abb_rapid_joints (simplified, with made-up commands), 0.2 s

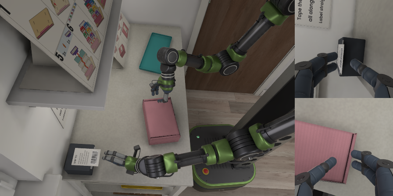R joints -10 13 102 37 -108 87, 553 -85 930, 24 -2 -97, 36 -92 11, 28, tips 0 -23 145, 12 22 147, -12 22 146. L joints 6 25 57 26 -48 -38, 798 197 880, 92 -36 -17, -17 2 -98, 24, tips 0 21 145, 12 -20 146, -12 -20 146. Torso joints 659. Base. Camera 711 508 1823, -10 -55 -83, -99 8 7
T_ROB_R: MoveAbsJ [-9.6,13.3,101.8,37.4,-107.7,87.1], v10, fine, tool0;
T_ROB_R: g_MoveTo 27.7;
T_ROB_R: Set_thumb [0.0,-22.9,145.2];
T_ROB_R: Set_index [11.5,21.9,146.5];
T_ROB_R: Set_middle [-11.5,21.9,146.3];
T_ROB_L: MoveAbsJ [5.9,25.0,56.6,25.6,-48.0,-37.8], v10, fine, tool0;
T_ROB_L: g_MoveTo 24.1;
T_ROB_L: Set_thumb [0.0,21.2,145.1];
T_ROB_L: Set_index [11.5,-20.1,146.2];
T_ROB_L: Set_middle [-11.5,-20.0,146.4];
Set_torso [658.8];
Set_base [0.0,0.0,0.0];

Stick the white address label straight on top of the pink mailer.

T_ROB_R: MoveAbsJ [-7.5,17.9,95.9,39.8,-106.3,97.9], v150, fine, tool0;
T_ROB_R: g_MoveTo 27.9;
T_ROB_R: Set_thumb [0.0,-23.1,145.3];
T_ROB_R: Set_index [11.5,22.3,146.1];
T_ROB_R: Set_middle [-11.5,22.3,146.4];
T_ROB_L: g_MoveTo 24.4;
T_ROB_L: Set_thumb [0.0,21.4,145.1];
T_ROB_L: Set_index [11.5,-20.5,146.3];
T_ROB_L: Set_middle [-11.5,-21.0,146.1];
